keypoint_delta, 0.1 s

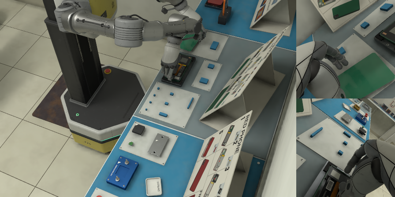R 21 1265 1149, -1 100 -6, -41 -6 -91, 11, tips 17 32 122, 18 70 124, 7 47 80, -11 44 71. L 122 1262 1403, 1 100 -1, -86 1 51, 81, tips 11 -2 134, 26 -99 135, 7 -100 135, -11 -43 71. Camera 1292, -5 78 63, 100 7 0

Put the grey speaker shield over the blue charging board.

R499498501499501496502501504t501502500i500498500m500500500r500500500 L500500500496500503504500498t500500500i500500500m500500500r499500500
